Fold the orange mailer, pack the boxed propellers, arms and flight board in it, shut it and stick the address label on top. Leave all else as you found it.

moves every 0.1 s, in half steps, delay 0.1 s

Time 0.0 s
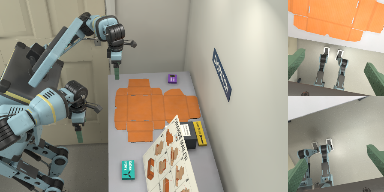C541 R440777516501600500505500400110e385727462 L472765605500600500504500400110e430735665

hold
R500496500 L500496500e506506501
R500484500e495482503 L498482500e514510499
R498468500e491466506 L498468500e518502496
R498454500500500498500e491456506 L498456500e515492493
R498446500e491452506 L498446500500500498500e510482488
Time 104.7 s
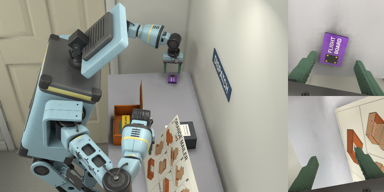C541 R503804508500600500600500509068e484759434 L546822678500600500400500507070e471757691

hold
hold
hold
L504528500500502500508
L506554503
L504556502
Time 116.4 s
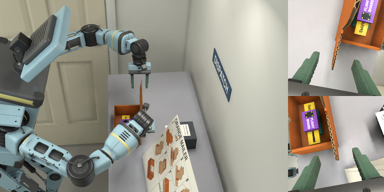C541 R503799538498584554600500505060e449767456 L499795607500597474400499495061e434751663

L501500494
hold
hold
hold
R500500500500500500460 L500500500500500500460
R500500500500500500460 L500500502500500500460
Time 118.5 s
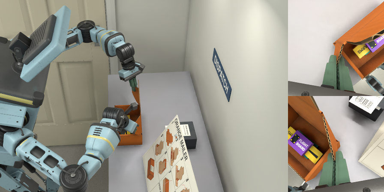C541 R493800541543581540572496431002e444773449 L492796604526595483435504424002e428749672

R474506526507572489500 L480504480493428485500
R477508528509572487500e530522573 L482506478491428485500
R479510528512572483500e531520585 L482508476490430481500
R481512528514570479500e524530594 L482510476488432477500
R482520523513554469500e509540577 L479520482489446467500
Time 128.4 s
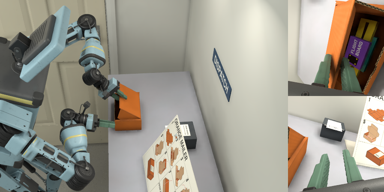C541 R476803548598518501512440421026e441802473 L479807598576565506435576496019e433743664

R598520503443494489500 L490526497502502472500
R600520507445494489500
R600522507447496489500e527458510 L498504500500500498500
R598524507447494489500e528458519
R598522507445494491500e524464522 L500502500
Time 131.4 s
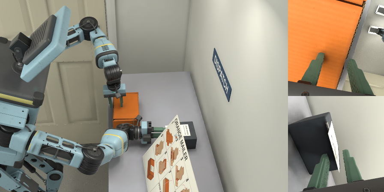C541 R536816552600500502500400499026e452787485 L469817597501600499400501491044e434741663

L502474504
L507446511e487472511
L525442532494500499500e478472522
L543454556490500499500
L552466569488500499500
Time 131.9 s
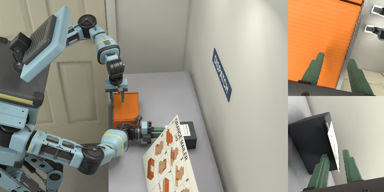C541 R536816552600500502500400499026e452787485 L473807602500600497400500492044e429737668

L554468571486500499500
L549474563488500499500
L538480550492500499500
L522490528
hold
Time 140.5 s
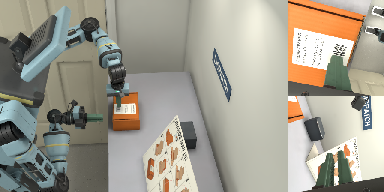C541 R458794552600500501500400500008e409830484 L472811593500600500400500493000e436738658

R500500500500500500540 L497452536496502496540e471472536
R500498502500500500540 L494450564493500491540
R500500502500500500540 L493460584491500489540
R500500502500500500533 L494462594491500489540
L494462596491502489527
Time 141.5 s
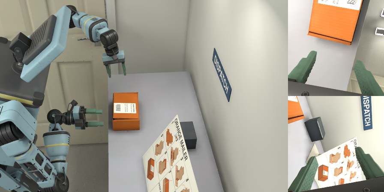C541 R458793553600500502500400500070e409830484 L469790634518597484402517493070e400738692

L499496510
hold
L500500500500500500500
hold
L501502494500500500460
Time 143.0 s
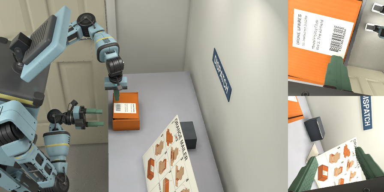C541 R458793553600500501500400500070e409830484 L470810599500600500400500493000e432737664

L498532500
L500528502
L500524500
L500522500e502504498
L502516500
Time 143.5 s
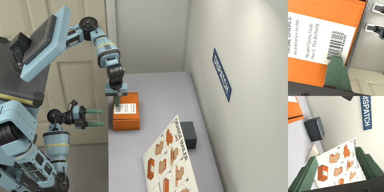C541 R458793553600500501500400500070e409830484 L470817599500600500400500493000e433741663

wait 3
L500502500
hold
hold
L500506500
L500510500
hold
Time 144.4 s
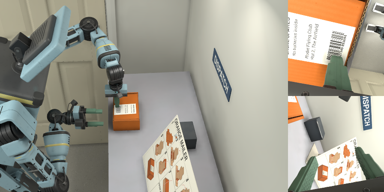C541 R458793553600500501500400500070e409830484 L470818599501600500400501493000e433741663

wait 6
L500504500
L500498500
L500490500
L500480500
L500470500
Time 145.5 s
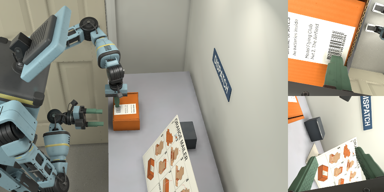C541 R458793553600500501500400500070e409830484 L470816599500600500400500493000e433740664

L500466500
L500478500
L500492500
hold
hold
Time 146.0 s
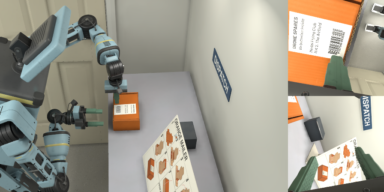C541 R458793553600500501500400500070e409830484 L470811599500600500400500493000e432738664

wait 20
L499492506500500500540
L499482512500500500540
L501474516500500500540
L498472518500500500540
L498476518500500500540e487484511
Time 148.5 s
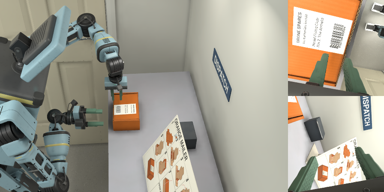C541 R458793553600500501500400500070e409830484 L470806602500600500400500493043e429736667

L499482512500500500527
L499490506
hold
hold
hold
L500490526496502496500
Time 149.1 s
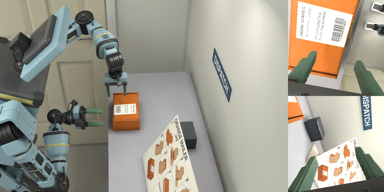C541 R458793553600500501500400500070e409830484 L469803604500600500400500493070e428734668

L499478554493502491500
L498468572489500489500
L497466580489500487500
L499464584489502485500e418508565
L499464582489502487500e419510557
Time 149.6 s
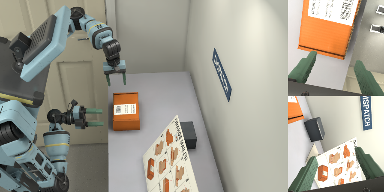C541 R458793553600500501500400500070e409830484 L469795623512599490401511494070e410736685

L500470570489502489500e432510542
L499478556491500491500e447516531
L499484532e468508517
hold
R500502498
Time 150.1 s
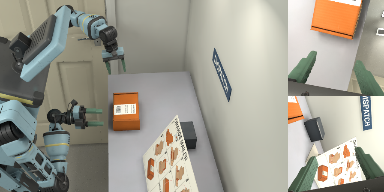C541 R458793553600500501500400500070e409830484 L469789635518597483402517493070e398738692

hold
hold
hold
hold
hold
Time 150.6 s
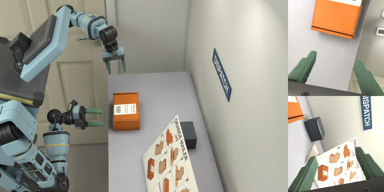C541 R458793553600500501500400500070e409830484 L469789635518597484402517493070e399738692

hold
hold
hold
hold
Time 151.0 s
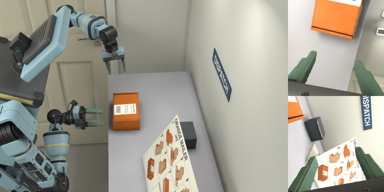C541 R458793553600500501500400500070e409830484 L469790635518597484402517493070e399738692

hold
hold
hold
hold
hold
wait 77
done
